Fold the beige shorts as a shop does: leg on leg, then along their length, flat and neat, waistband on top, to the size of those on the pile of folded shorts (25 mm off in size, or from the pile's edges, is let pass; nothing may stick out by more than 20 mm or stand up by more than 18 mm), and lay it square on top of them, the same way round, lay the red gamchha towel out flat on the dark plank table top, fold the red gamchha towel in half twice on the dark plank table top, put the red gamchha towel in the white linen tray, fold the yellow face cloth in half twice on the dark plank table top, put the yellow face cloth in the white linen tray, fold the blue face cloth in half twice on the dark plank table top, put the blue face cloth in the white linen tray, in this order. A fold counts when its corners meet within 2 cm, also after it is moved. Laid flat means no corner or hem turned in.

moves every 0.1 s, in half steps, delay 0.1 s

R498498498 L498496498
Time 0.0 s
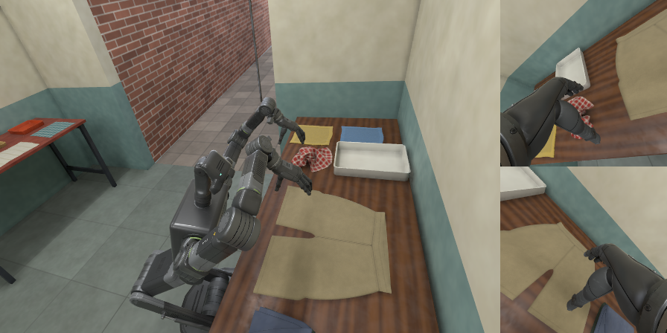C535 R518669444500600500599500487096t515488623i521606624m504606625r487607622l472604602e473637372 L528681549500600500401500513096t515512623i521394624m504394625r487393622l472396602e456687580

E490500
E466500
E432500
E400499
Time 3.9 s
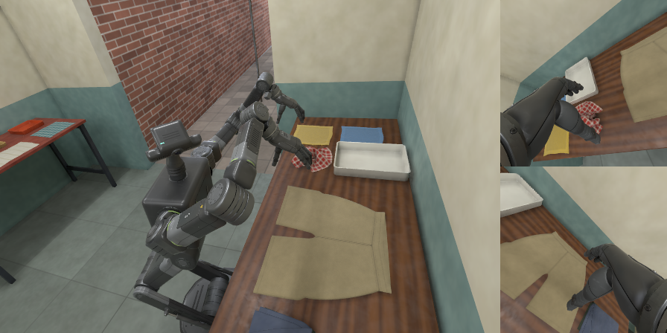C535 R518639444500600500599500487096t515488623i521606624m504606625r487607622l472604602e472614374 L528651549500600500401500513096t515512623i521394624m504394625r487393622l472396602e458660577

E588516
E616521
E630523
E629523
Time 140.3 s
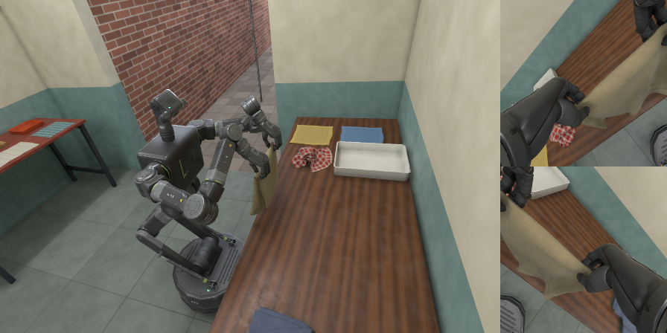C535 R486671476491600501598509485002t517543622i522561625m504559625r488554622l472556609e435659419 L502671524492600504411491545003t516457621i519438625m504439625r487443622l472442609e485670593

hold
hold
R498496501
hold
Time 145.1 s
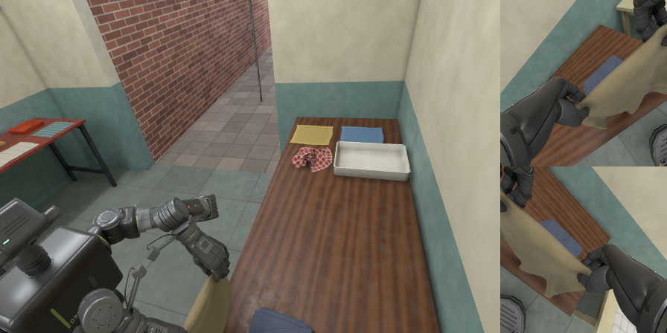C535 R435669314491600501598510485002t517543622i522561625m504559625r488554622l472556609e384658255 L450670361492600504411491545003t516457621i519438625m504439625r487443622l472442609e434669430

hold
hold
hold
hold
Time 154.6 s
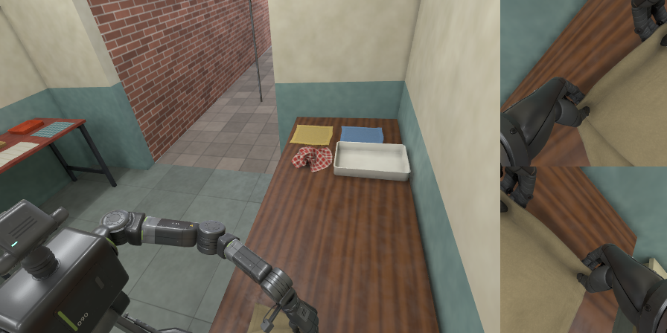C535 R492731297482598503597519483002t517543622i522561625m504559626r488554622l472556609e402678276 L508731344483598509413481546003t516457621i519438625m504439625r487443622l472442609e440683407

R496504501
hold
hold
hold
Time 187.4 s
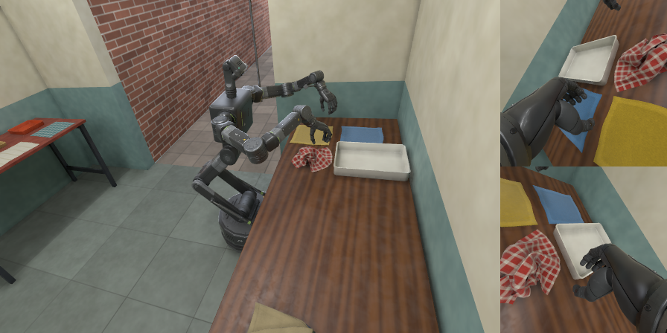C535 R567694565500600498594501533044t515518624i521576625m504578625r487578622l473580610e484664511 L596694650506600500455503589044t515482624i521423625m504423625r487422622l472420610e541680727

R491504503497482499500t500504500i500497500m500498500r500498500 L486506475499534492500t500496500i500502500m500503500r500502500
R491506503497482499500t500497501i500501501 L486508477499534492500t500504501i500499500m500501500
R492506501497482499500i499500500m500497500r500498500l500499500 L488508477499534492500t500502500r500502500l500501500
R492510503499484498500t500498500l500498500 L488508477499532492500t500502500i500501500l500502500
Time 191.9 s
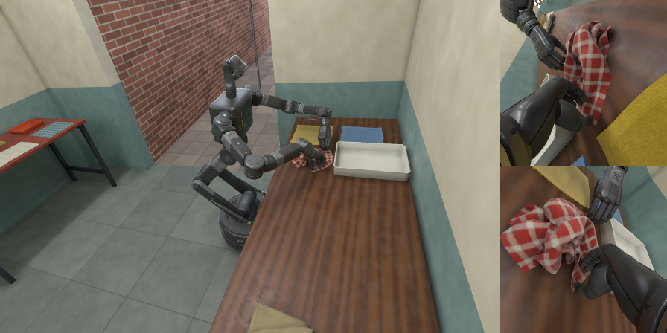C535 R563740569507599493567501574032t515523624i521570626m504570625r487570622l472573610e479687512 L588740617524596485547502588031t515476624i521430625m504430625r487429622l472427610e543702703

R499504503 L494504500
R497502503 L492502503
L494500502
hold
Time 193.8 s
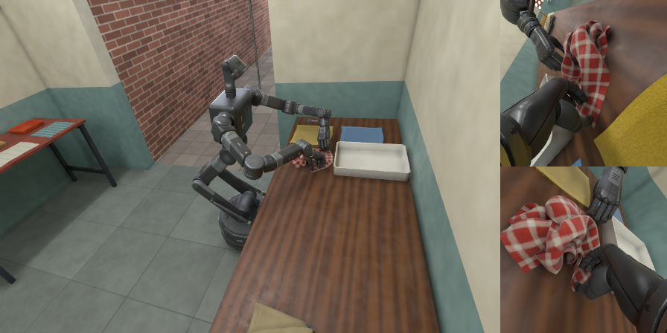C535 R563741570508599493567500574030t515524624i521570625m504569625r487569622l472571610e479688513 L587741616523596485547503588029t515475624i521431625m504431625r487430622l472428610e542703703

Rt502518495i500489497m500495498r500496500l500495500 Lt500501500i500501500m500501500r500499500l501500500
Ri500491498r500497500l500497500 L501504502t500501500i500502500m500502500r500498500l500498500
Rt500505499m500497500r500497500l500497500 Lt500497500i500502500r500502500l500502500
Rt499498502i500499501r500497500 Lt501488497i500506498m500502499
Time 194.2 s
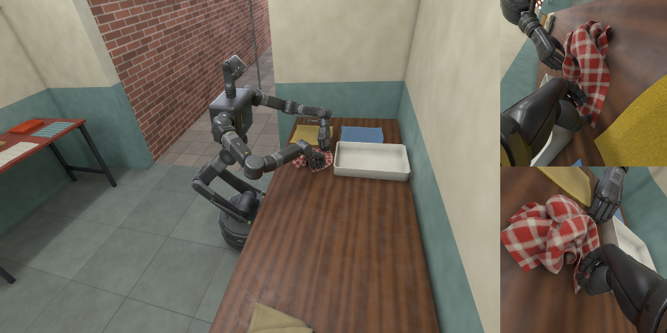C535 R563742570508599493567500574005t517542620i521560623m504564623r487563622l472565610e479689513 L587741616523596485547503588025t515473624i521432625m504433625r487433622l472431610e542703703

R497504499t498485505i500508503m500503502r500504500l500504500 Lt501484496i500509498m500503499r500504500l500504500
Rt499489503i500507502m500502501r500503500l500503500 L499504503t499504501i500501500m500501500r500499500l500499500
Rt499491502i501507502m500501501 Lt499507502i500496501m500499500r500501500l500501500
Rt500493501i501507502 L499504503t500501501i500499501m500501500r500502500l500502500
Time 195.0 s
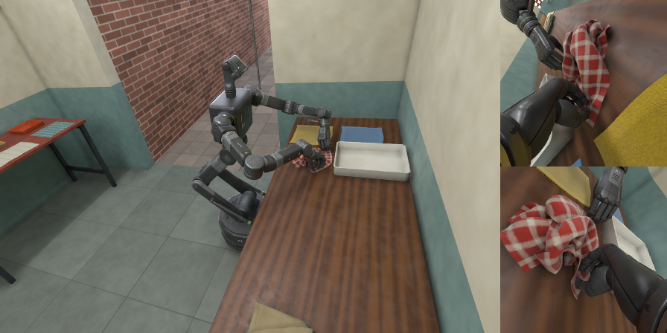C535 R563742569508599493567500574018t515531624i521562625m504565626r487565622l472567610e479688513 L587742616524596485547503588006t516459621i521438624m504438624r487439622l472437610e542703703

Rt501504499i500501500m500498499r500494500l500494500 Lt500502501l500502500
Rt501512497i500497499m500496499 Lt500500501i500501500m500501500r500501500
Rt502519494i500492497m500495498r500495500l500495500 Lt501493497i500504499m500503499r500501500
Rt502522491i500488496m500494498 L499504504t501486494i500508498m500505498r500501500l501501500
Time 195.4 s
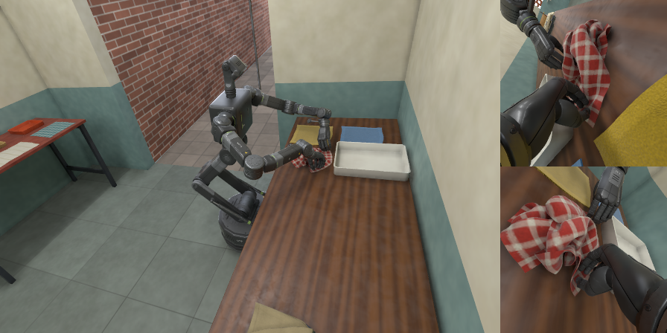C535 R563742570508599493567500574009t516537622i521561624m504562625r487560622l472562610e479688513 L587742616523596485547503588005t516459622i521439624m504439624r487441622l472439610e542703702

R497502499t502521490i499488496m500493498 Lt502485493i500510497m500505498r500501500
R498498501500500500500t502514493i499491497r500499500l500499500 L498498501500500500500r500501500
Ri499490497r500498500l500498500 Lr500501500l500501500
Rt503513494i500488496m500497499r500497500l500497500 Li499510497m500502500r500501500
Lt502489495i499511497r500501500l500502500
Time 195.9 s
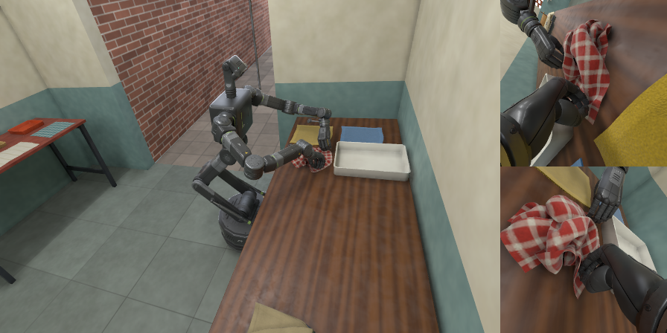C535 R563742570508599493567500574000t515549618i520557623m504555623r487557622l472559610e479689513 L587742616523596485546503589000t516453620i521440624m504443623r487442622l473440610e542703703

Rt503514493i499488495m500497499r500498500l500498500 Lm500502500r500501500
Rt500485506i500503502m500505503r500501500l500500499 Lt502489496m500502500r500502500
Rt500484506i500504502m500506503r500505500l500505500 Lt501495499i500508498l500501500
Ri501505502 Lt500504503i500503500m500499501r500502500l500502500
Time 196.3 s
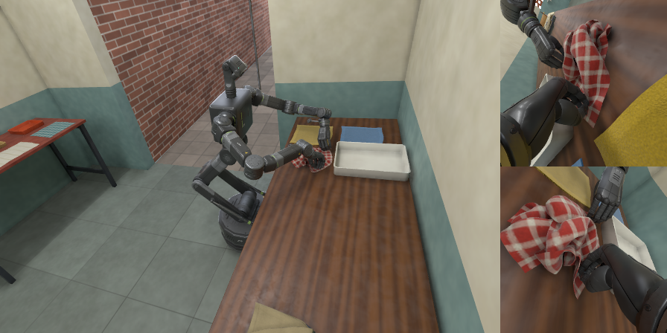C535 R563742570508599493567500574000t515548620i520556624m504555623r487555622l472557609e479688513 L587742616523596485547503588000t516449618i521443624m504445623r487444622l473442610e542703703

Rl500504500 Lt501505503i500502500r500502500
Ri500506502 Lt501505502r500502500l500502500
Rt500497501 Lt501504502i500501500
Lt500504502m500500501
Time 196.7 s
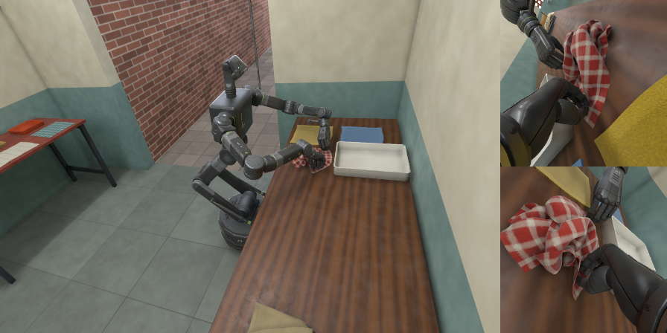C535 R563742570508599493567500574008t515536624i521558625m504560626r487560622l472562609e479688513 L587741616523596485547503588000t515455622i521443625m504444624r487446622l473444610e542703703

Rm500499499r500499500l500499500 Lt500504501i500499500
Rm500499500 L501498502t500504501m500499500r500499500l500499500
R498500501t499496500i501507501m500501500r500501500l500501500 Lt500506501i500497501m500498500r500496500l500496500
R498496501 L498494501t500507501i500497501m500496500r500493500l500495499
R497494499t500495500i501508501m500502500r500502500l500502500 L498492501t500506501i500496501r500494500l500494500
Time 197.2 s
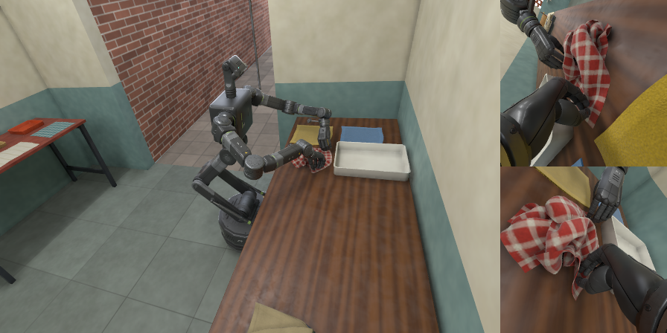C535 R562741570508599493567500574010t515535624i521559625m504559625r487559622l472562609e479688513 L587741616523596485547503588003t515461624i521443625m504443625r487445622l473443610e542703702

R499492498t500498500i501506501m500502500r500502500l500502500 L498490501t500505500i500495500m500496500r500495500l500494500
R497490497t500499500i500505500m500503500r500503500l500503500 L500488500t500503500i500497500
R497488497t500499500i499500499m500503500r500503500l500503500 L498490501t500504500i500497500m500497500r500496500l500496500
R496488495501500497500t500498500i499498499m500503500r500503500l500503500 L500490500498498501500i500498500m500497500
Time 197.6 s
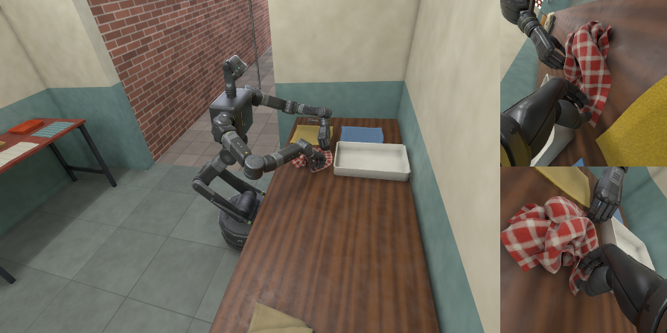C535 R562741569508599493567500574019t515530624i522567626m504562625r487562622l472565609e478688512 L587740616523596485547503588014t515467624i521438625m504438625r487438622l473436609e542702703

R498490494503498497500t500497500i500499500m500503500r500504500l500503500 L501492502496498501500t500505500i500496500m500496500r500496500l500496500
R497490492503498497500 L505492503494496502500t500503500i500498500
R497490491505496496500t500496500i500503500m500504500r500504500l500504500 L506492504494496502500t500505500i500496500m500496500r500496500l500496500
R497490491504496494500t500498500i500501500m500502500r500501500l500502500 L508492504495494504500t500503500
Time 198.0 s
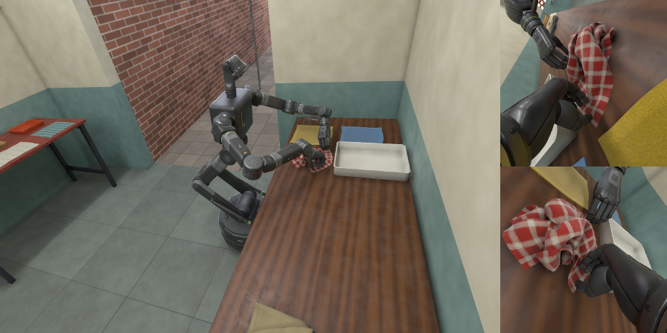C535 R562739568509599494566498575023t515528624i521566626m504566625r487567622l472568609e477687511 L588739616523596483545505589023t515472624i521434625m504434625r487434622l472432609e542702703

R495492491505496496500t501497500i500503500m500503500r500503500l500503500 L505494503495496504500t500503500i500496500m500497500r500497500l500497500
R496494493505498496500 L503496501494496502500t500502500i500498500r500498500
R497500497 L500500500
R498508501t500499500 L501506502
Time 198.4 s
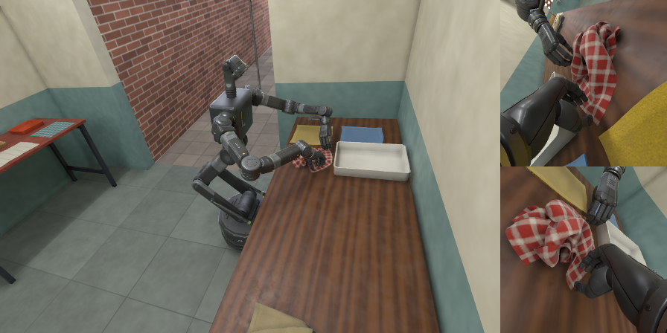C535 R562738566512599498564494576030t515525624i521569626m504569625r487570622l472572609e474688510 L589738616521596480543509590030t515475624i521430625m504430625r487430622l472428609e542703704

R499514503 L501510502
R498516501 L498512501
L498508501
R498502501
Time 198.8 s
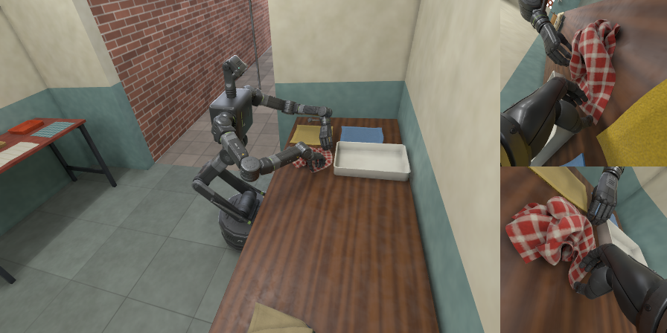C535 R562740566513599499564493576031t515524624i521570626m504570625r487571622l472572609e474689510 L589740616522596480542510590031t515476624i521430625m504430625r487430622l472428609e541704704

hold
hold
R498500501 L498500501
R500502500 L498502501
R500504500 L500504500
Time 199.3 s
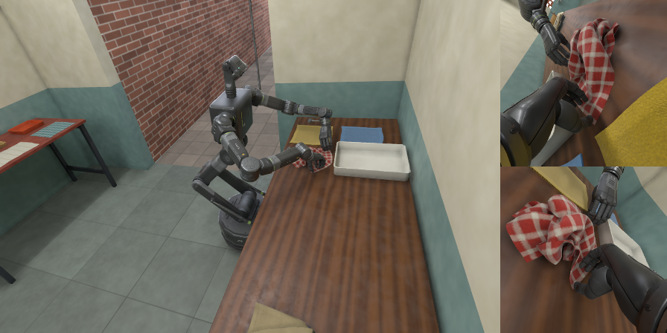C535 R562741566513599499564493576031t515524624i521570626m504570625r487571622l472572609e474689510 L589741616522596480542510590031t515476624i521430625m504430625r487430622l472428609e541704704

R501504502 L500504500
R498506501 L499504498
hold
hold
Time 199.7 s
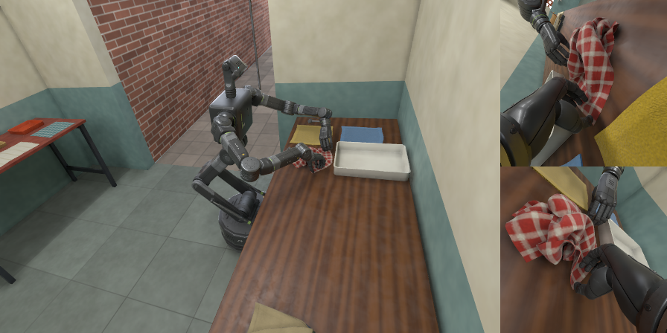C535 R562741566513599499564493576032t515523624i521570626m504570625r487571622l472572609e474689510 L589741616522595480542509590031t515476624i521430625m504430625r487430622l472428609e541704703

R500504500 L500504500
hold
Lt501500501
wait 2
L500506500
Ri500498500r500498500l500498500 Lt500499500i500501500m500501500r500501500l500501500
Rt501505499i500496499m500499500r500493500l500493500 L497506499t500495499i500502500r500505500l500505500
R501504502t500502500i500497500m500498500r500498500l500498500 L497504497t500490498i500504499m500502500r500505500
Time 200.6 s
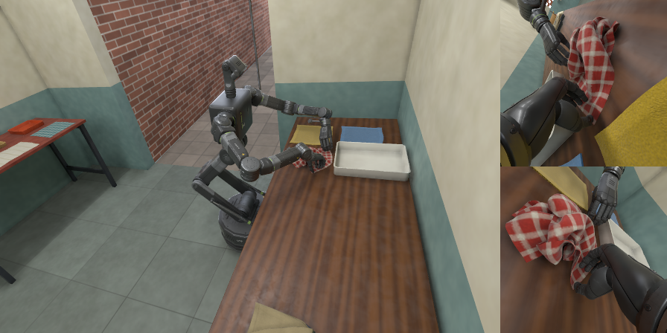C535 R562741566513599498564493576031t515523624i521569626m504570625r487570622l472572609e474690511 L590741616522595480542509590030t515476625i521430625m504430625r487430622l472428609e541704703

Rt501505499i500497499r500496500l500496500 Lt501483496i500508498m500503499r500504500l500504500
R501504504t501513497i499493498m500497499r500497500l500497500 L496502495t502483495i500508498m500504499r500502500l500502500
Rt503523493i499488496m501494498r500496500 Lt502485495i500508498m500505499r500502500l500502500
R499502504t503528489i499485495m501492497r500497500l500498500 L497500497t501497499i500503500m500503500r500503500l500503500
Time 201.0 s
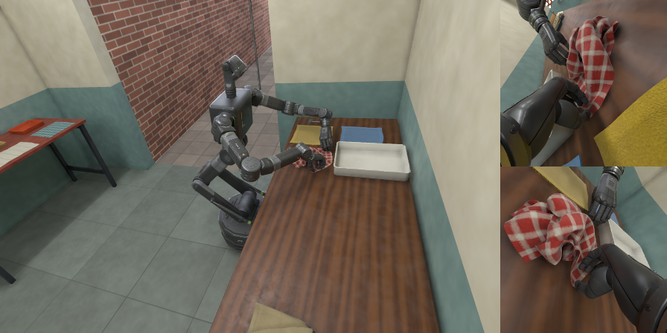C535 R562741566513599498564493576021t515530623i521564624m504567625r487565622l472566609e475690511 L589742616522596480542509590009t516460621i521438624m504434624r487435622l472433609e541704703

R501500504t502521491i500488496m500492497r500497500l500497500 L497502497t500498500i500503500m500503500r500503500l500503500
R501500504t501509497i500493498m500496499r500497500l500497500 L497504497t500498500r500503500l500503500
R501502504t499483507i501506503m500504503r500501500l500501500 L497504497t500494498i500503499m500503499r500503500
R501502504t499487506i500505502m500505503r500498500l500499500 L497504497t501491497i500505499m500504499l500502500
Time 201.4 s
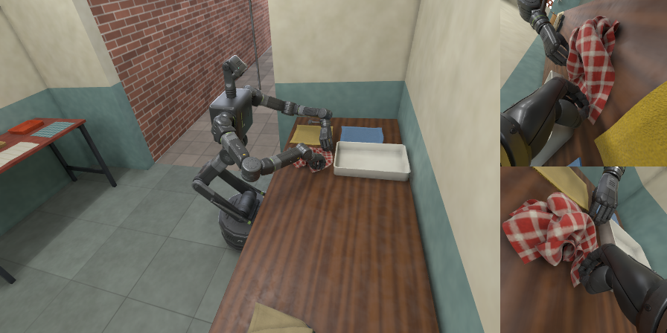C535 R563742567513599499564493576000t516548618i521557623m504558622r487561622l472562609e475690511 L589742615522595480542510590001t516456620i521443623m504438624r487439622l472437609e541705702

R501506504t500498502i500501501m500501501r500497500l500497500 L497504497t501489496i500506499m500504499r500502500l500502500
R501508502t501506498i500497499m500497499 L497506497t502487494i499508498m500504499r500502500
R501506502t502514494i500491497m500494498 L497506497t503486493i499508497m500504499r500502500l500502500
R501506502t502519491i499489496m500494498r500499500 L497506497t503485493i499509497m500504500r500502500l500503500
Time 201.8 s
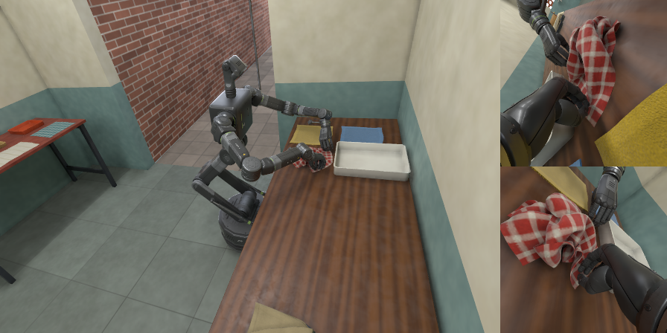C535 R563742568513599499564492576002t516543621i521558624m504561624r487558622l472560609e476690512 L589742614522595479542510590000t515453619i521445623m504443623r487441622l472439609e541705702

Rt502519490i499488495m500494498l500499500 L497506497t504485493r500502500
R498504501t502514493i499490496m500497499r500499500 Lt504483491i500511496m501503499r500502500
R501504502t500487506i501504502m500503503 L497504497t504482491i500512496m501504499r500502500l501502500
Rt500488506i501501502m500501503 L497506497t504483492i500511496r500502500
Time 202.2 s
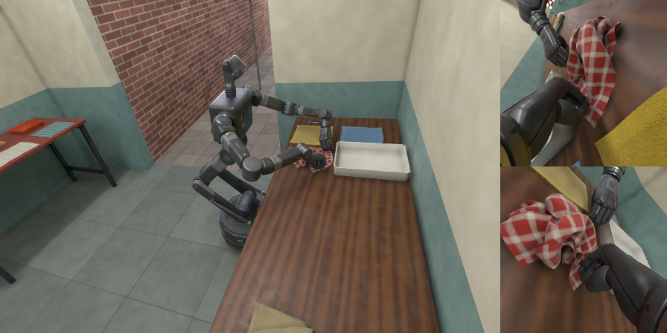C535 R564742568513599499564492576000t515550619i520556623m504555622r487557622l472559609e476691512 L589742614522595479542510590000t514452619i520446623m504445623r487444622l472442609e541705701

Rm500500502 Lt504485493m500503499
Rt500496502i500503501m499500500r500499500l500499500 L496506499t504487494i499509497r500502500l500502500
Rt501505499i500499500m500498499r500496500l500496500 Lt503489495i499508497m500502499
Rt502512495i499495498m500496498 Lt504486494i499509497m500503499
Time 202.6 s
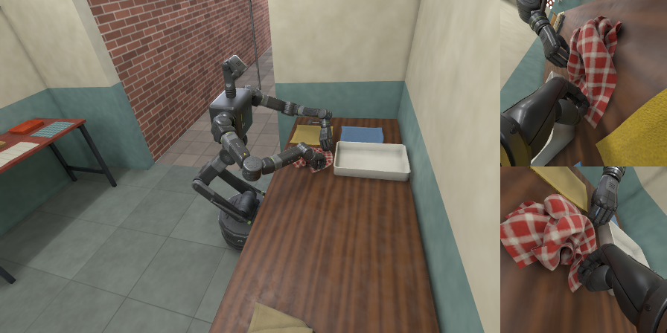C535 R564742569513599499564492576000t515544623i521556625m504557625r487556622l472559609e476690512 L589742613522595479542510590000t514452620i521446624m504446623r487446622l473444609e541705701

R497506499t503521489i499488495m501493497 Lt505479489i499513494m500505498
Rt504525486i499485494m501492497 Lt505478488i499514494
R497504497i499485494 L498504501t505478488m500505498r500501500l500501500
R498498501500500500500m500494497 L498498501500500500500
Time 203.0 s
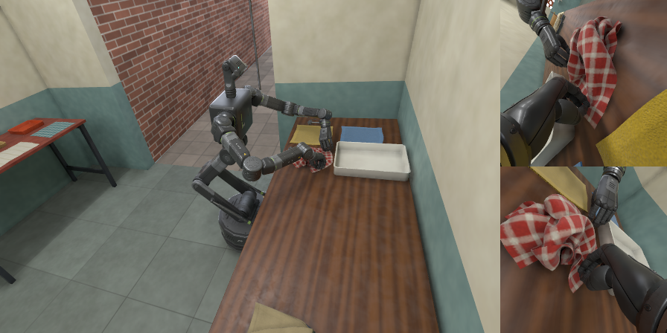C535 R564742569513599499564492576000t514550620i521556624m505554624r487553622l472555609e476690512 L589742613522595479542510590000t514450620i522446624m504446623r487447622l473445609e541705701

Ri499484493r500499500l500499500 Li498515494m501506498
Rm500493497 Lm501506497r500501500
Lm501507497l500501500
Lt505479489i497516493r500501500
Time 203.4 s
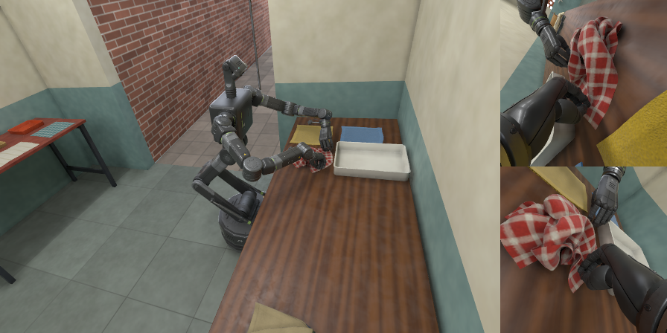C535 R564742569513599499564492576000t514551620i521556625m504553624r487552622l472554609e476690512 L589741613522595479542510590000t514449620i523447624m504446624r487449622l472447609e541705701

Rt501487504i500499501m500502501r500504500l500504500 Lt505480489i497515493
R498496501 L498496501t503488494i498511495m500504498r500499500l500499500
R498492501t500487504i500502501m500505501r500506500l500505500 L500492500t502504501i500502499m500499500r500495500l500495500
R498488501 L500488500t501514504i500497500m500496501r500493500
R498486501t500494501i500503500m500503500r500503500l500503500 L500484500t501515504i500497500m500496501r500494500l500494500
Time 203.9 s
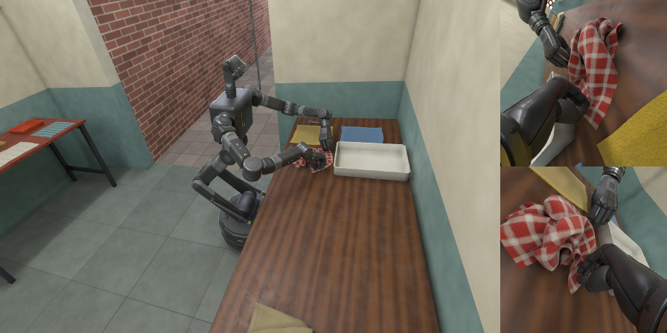C535 R564741569513599499564492576004t515538624i521557626m504557625r487557622l472559609e476690512 L589741613522595479542510590000t514452621i521445625m504445624r487446622l472444609e541705701

R498486501i500503500m500503500r500503500l500504500 L498486501t501513503i500496501m500495501r500495500l500494500
R498488501i500502500m500502500r500502500l500502500 L499488503500502500500r500496500
R499490503t500496500i500504500m500504500r500504500l500504500 L497490503503504501500t500506500i500495500m500495500r500495500l500495500
R499490504498500501500t500498500i500502500m500502500r500502500l500502500 L497490503503506501500t500502500i500497500m500498500r500498500l500498500
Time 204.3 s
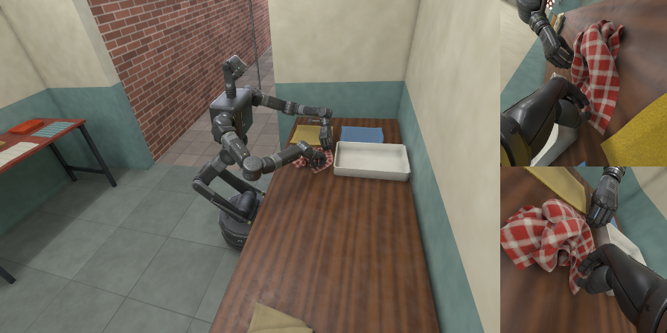C535 R564739569513599499564492576011t515534625i521560626m504560625r487561622l472562609e476689512 L589739613522595479543510590011t515466624i521440626m504440626r487439622l472437609e542704702

R499490504499500503500t500494500i500506500m500506500r500506500l500506500 L494492502504506501500t500505500i500494500m500495500r500495500l500495500
R499490504499500503500t500498500i500502500m500502500r500502500l500502500 L494492502505508503500t500503500i500497500m500498500r500497500l500497500
R499492504499500503500t500494500i500506500m500506500r500506500l500506500 L494490502505510503500t500506500i500494500m500494500r500494500l500494500
R500492506t500498500i500501500m500501500r500501500l500501500 L494492502505510503500t500502500i500498500m500498500r500498500l500498500
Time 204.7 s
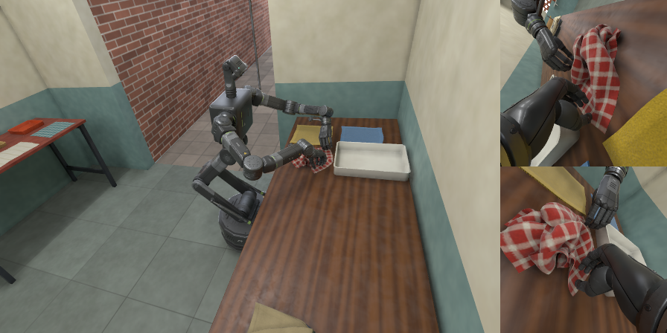C535 R564737569512599498564494576021t515529625i521564626m504565625r487565622l472567609e477689512 L588737614519596481547508588021t515471624i521435625m504435625r487434622l472433609e543702700

R500494506499500503500t500494500i500506500m500506500r500506500l500506500 L495494504505510503500t500506500i500494500m500494500r500494500l500494500
R500492506499500503500t500499500i500501500m500501500r500501500l500501500 L495494504505512503500t500503500i500498500m500498500r500498500l500498500
R500494506499500503500t500494500i500506500m500506500r500506500l500506500 L493492504505512503500t500506500i500494500m500494500r500494500l500494500
R498494507499500503500t500499500i500501500m500501500r500501500l500501500 L494494502507510502500t500502500i500498500m500498500r500498500l500498500
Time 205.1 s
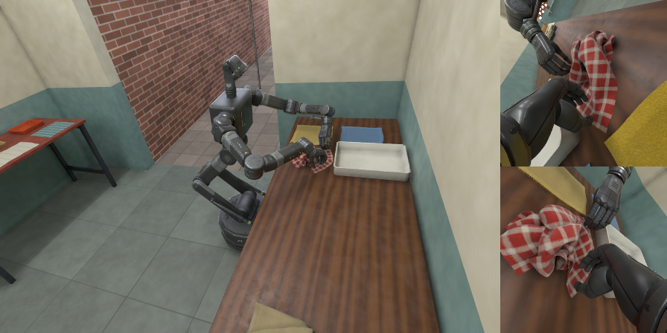C535 R564736570510599497564495576030t515525625i521569626m504569625r487570622l472572609e479688512 L587736614516597483553506584031t515476624i521430626m504430625r487429622l472428609e544701698

Rt501494500i500506500m500506500r500506500l500506500 L494494502505508503500t500505500i500495500m500495500r500495500l500495500
R499494503498498501500t501499500i500501500m500501500r500501500l501501500 L496496501504506501500t500503500i500498500m500498500r500498500l500498500
R499496503498498501500t500495500i500504500m500504500r500504500l501504500 L497498503503504501500t501504500i500497500m500497500r500497500l500497500
R499498503 L497500503503504501500
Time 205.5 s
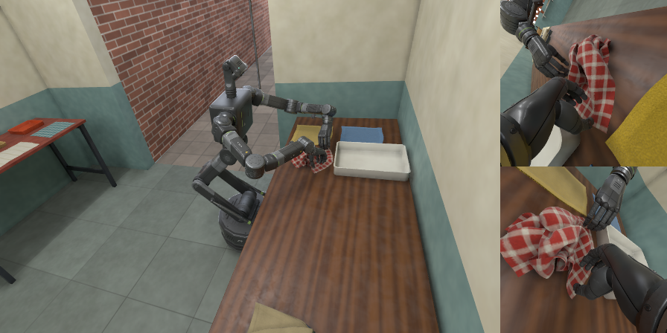C535 R564736571509600496564497577038t515521625i521573626m504574625r487574622l473576609e480687513 L586736615514598486558503582040t514481624i521425626m504425626r487425622l472423610e546699696

R499510503l500502500 L496508501
R498520501 L498518501
R498524501 L498524501
R498518501 L499522503
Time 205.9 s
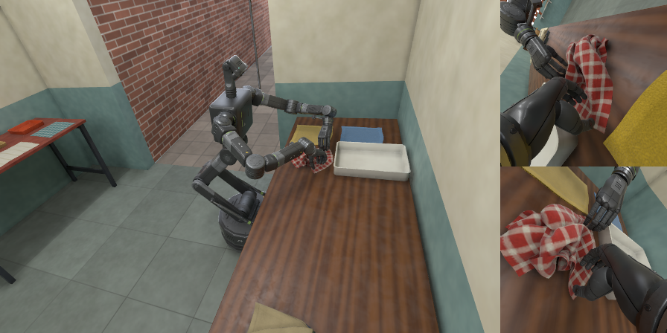C535 R564739571509600496564497577044t515517625i521576626m504576625r487577622l473578609e480688513 L586738615513598486559503581043t515483624i521424626m504424626r487423622l472422610e546699695

R499510503
L498502501
R498500501
hold
